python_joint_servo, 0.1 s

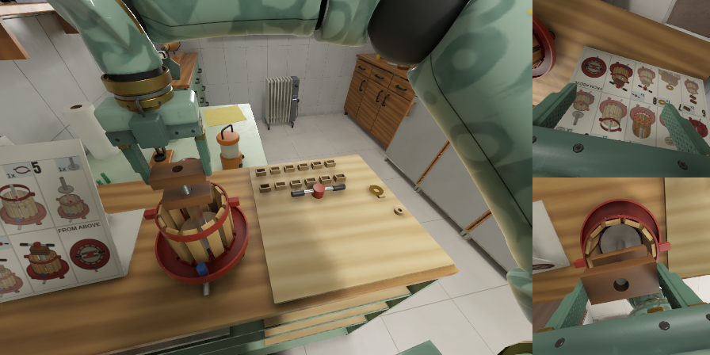R joints 130 1 -100 82 -92 106 46, 443 54 1104, 0 -1 -100, -5 -100 1, 83. L joints 152 76 -109 121 158 -131 94, 382 356 1142, 17 0 -99, 0 100 0, 110. Torso joints 279. Base. Head -16 43. Camera 170 -22 1319, 70 -20 -69, -27 -96 0
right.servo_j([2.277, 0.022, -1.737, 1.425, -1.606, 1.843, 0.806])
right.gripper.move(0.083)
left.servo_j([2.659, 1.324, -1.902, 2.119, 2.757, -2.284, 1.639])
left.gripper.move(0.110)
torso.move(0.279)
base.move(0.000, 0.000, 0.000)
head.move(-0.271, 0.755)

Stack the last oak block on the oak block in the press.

right.servo_j([2.241, 0.031, -1.743, 1.451, -1.616, 1.807, 0.837])
right.gripper.move(0.073)
